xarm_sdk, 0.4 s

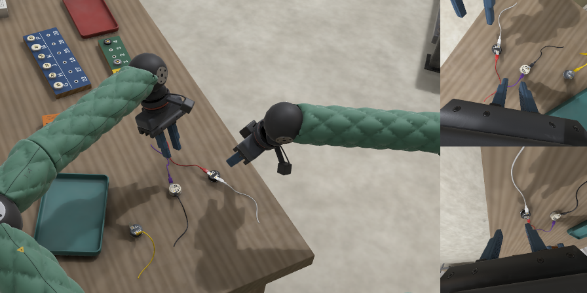R 766 -57 89, 39 27 -88, -53 85 2, 48. L 817 98 96, -30 -20 -93, -53 85 -1, 24. Camera -223 392 1347, 61 -25 -75, -29 -95 7
right.set_servo_cartesian([765.7, -56.6, 89.2, 178.7, 28.1, -148.5])
right.set_gripper_position(369)
left.set_servo_cartesian([816.6, 97.6, 96.5, -179.5, -21.1, -147.9])
left.set_gripper_position(187)

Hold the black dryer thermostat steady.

right.set_servo_cartesian([755.4, -20.5, 48.5, 179.9, 32.2, -143.5])
left.set_servo_cartesian([803.4, 27.3, 57.0, -180.0, -23.7, -143.6])
